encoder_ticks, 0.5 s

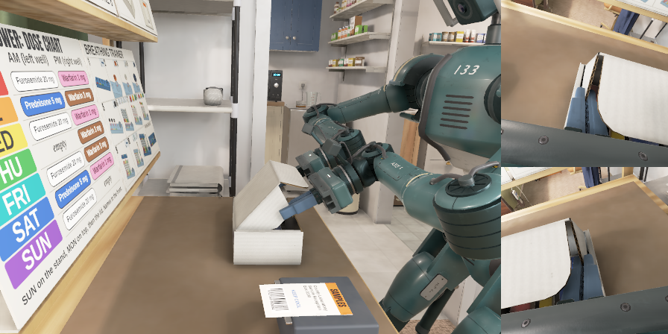R joints 65 36 -95 130 2 -95 97, 458 -103 119, 87 -3 -49, -5 -100 -3, 2. L joints 62 34 -92 128 1 -94 93, 464 87 119, 87 0 -50, 1 -100 2, 2. Torso joints 379. Base. Camera 596 795 387, -8 -97 -24, -100 7 3
2786,2462,966,3528,2066,968,3152,2,2756,2438,1005,3505,2060,980,3105,2,379,0,0,2048

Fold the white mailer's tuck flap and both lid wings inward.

2786,2462,966,3527,2066,968,3152,20,2756,2438,1004,3505,2058,984,3103,0,379,0,0,2048
